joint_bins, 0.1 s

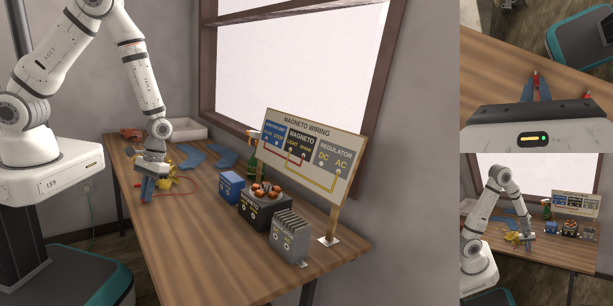R joints -19 36 128 -29 30 154, 418 67 17, -10 -29 -95, -95 31 0, 11. Torso joints 390. Base. Camera 863 -562 449, -25 90 -35, 96 29 5

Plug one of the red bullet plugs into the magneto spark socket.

129 125 127 131 131 124 0 128 128 128 128
